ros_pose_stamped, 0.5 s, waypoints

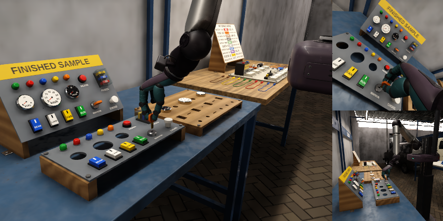R 481 133 75, 0 0 -100, 100 0 0, 2, tips 14 39 125, 23 57 125, 6 55 125, -10 43 56, -22 42 50. Base. Camera 58 682 335, 53 -78 -33, -82 -57 4
pose: {position: {x: 0.4810, y: 0.1332, z: 0.0753}, orientation: {x: 0.707, y: 0.708, z: 0.002, w: 0.001}}
gripper: {position: 0.0019}
thumb: {thumb_x: 0.0144, thumb_y: 0.0392, thumb_z: 0.1245}
index: {index_x: 0.0231, index_y: 0.0567, index_z: 0.1251}
middle: {middle_x: 0.0057, middle_y: 0.0555, middle_z: 0.1255}
ring: {ring_x: -0.0100, ring_y: 0.0431, ring_z: 0.0555}
little: {little_x: -0.0220, little_y: 0.0420, little_z: 0.0504}
base: {forward: 0.0000, left: 0.0000, turn_left: 0.000}

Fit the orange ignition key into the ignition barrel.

pose: {position: {x: 0.4794, y: 0.1332, z: 0.0690}, orientation: {x: 0.688, y: 0.726, z: 0.012, w: 0.008}}
gripper: {position: 0.0000}
thumb: {thumb_x: 0.0156, thumb_y: 0.0558, thumb_z: 0.1184}
index: {index_x: 0.0220, index_y: 0.0492, index_z: 0.1225}
middle: {middle_x: 0.0054, middle_y: 0.0468, middle_z: 0.1218}
ring: {ring_x: -0.0101, ring_y: 0.0434, ring_z: 0.0555}
little: {little_x: -0.0213, little_y: 0.0411, little_z: 0.0509}
base: {forward: 0.0001, left: 0.0002, turn_left: 0.000}
